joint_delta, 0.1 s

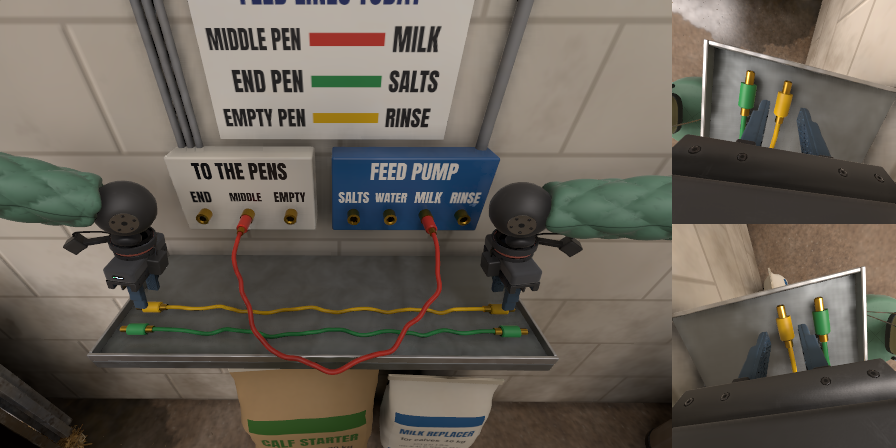R joints 118 61 -124 135 88 -85 157, 548 -309 904, 1 -20 -98, -100 -5 0, 36. L joints -28 122 13 137 91 -68 152, 513 407 904, -1 21 -98, 100 5 0, 36. Torso joints 581. Camera 147 5 1357, 81 4 -59, 6 -100 0

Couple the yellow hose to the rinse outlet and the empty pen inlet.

R496499499499496502501500 L494501501499496503502500
